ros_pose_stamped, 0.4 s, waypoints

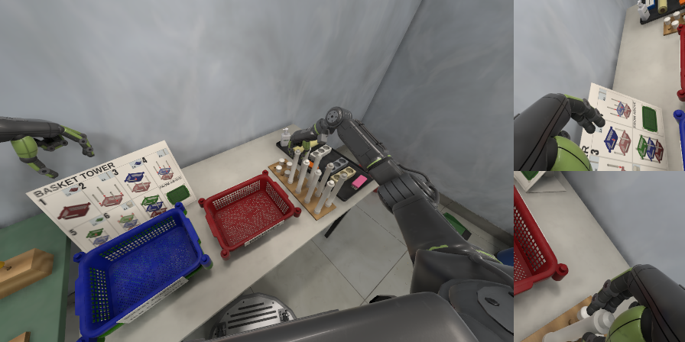R 613 -276 204, 0 0 -100, 64 77 0, 17, tips 15 27 124, 24 59 125, 6 59 126, -10 40 66, -22 39 60. L 477 382 403, -1 0 -100, -85 52 0, 65, tips 15 -7 124, 24 -86 125, 6 -87 125, -10 -40 66, -21 -39 60. Base. Head -10 47. Camera 102 -13 694, 67 -12 -73, -17 -98 0
right_pose: {position: {x: 0.6131, y: -0.2760, z: 0.2040}, orientation: {x: -0.340, y: -0.940, z: -0.001, w: 0.001}}
right_gripper: {position: 0.0171}
right_thumb: {thumb_x: 0.0152, thumb_y: 0.0272, thumb_z: 0.1245}
right_index: {index_x: 0.0239, index_y: 0.0594, index_z: 0.1253}
right_middle: {middle_x: 0.0060, middle_y: 0.0592, middle_z: 0.1257}
right_ring: {ring_x: -0.0098, ring_y: 0.0402, ring_z: 0.0658}
right_little: {little_x: -0.0216, little_y: 0.0392, little_z: 0.0601}
left_pose: {position: {x: 0.4772, y: 0.3822, z: 0.4030}, orientation: {x: 0.489, y: -0.872, z: 0.000, w: 0.003}}
left_gripper: {position: 0.0652}
left_thumb: {thumb_x: 0.0152, thumb_y: -0.0067, thumb_z: 0.1243}
left_index: {index_x: 0.0238, index_y: -0.0865, index_z: 0.1253}
left_middle: {middle_x: 0.0058, middle_y: -0.0872, middle_z: 0.1254}
left_ring: {ring_x: -0.0098, ring_y: -0.0398, ring_z: 0.0658}
left_little: {little_x: -0.0210, little_y: -0.0388, little_z: 0.0597}
base: {forward: 0.0000, left: 0.0000, turn_left: 0.000}
head: {pan: -0.175, tilt: 0.820}

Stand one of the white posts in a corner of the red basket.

right_pose: {position: {x: 0.6064, y: -0.2311, z: 0.2736}, orientation: {x: -0.341, y: -0.940, z: -0.001, w: 0.001}}
right_gripper: {position: 0.0010}
right_thumb: {thumb_x: 0.0155, thumb_y: 0.0356, thumb_z: 0.1224}
right_index: {index_x: 0.0235, index_y: 0.0555, index_z: 0.1250}
right_middle: {middle_x: 0.0063, middle_y: 0.0564, middle_z: 0.1238}
right_ring: {ring_x: -0.0098, ring_y: 0.0402, ring_z: 0.0647}
right_little: {little_x: -0.0206, little_y: 0.0392, little_z: 0.0581}
left_pose: {position: {x: 0.4768, y: 0.3820, z: 0.4031}, orientation: {x: 0.489, y: -0.872, z: -0.001, w: 0.003}}
left_gripper: {position: 0.0654}
left_thumb: {thumb_x: 0.0152, thumb_y: -0.0064, thumb_z: 0.1243}
left_index: {index_x: 0.0239, index_y: -0.0862, index_z: 0.1253}
left_ring: {ring_x: -0.0098, ring_y: -0.0400, ring_z: 0.0660}
left_little: {little_x: -0.0212, little_y: -0.0391, little_z: 0.0598}
base: {forward: 0.0000, left: -0.0001, turn_left: 0.000}
